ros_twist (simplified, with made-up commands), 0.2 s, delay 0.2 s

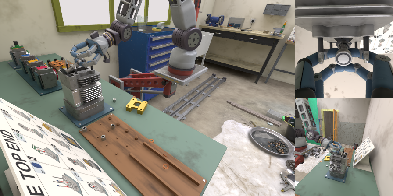R 144 -589 242, 1 -93 -36, 100 1 0, 14, tips 19 -15 131, 18 15 131, -18 6 130, -18 -4 129. Camera 717 -840 445, -53 66 -53, 75 66 7

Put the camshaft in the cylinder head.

twist: {linear: {x: 0.002, y: 0.002, z: -0.030}, angular: {x: 0.00, y: 0.00, z: 0.00}}
gripper: {position: 0.000}
thumb: {thumb_x: 0.000, thumb_y: 0.000, thumb_z: 0.000}
index: {index_x: 0.000, index_y: 0.000, index_z: 0.000}
middle: {middle_x: 0.000, middle_y: 0.000, middle_z: 0.000}
ring: {ring_x: 0.000, ring_y: 0.000, ring_z: 0.000}
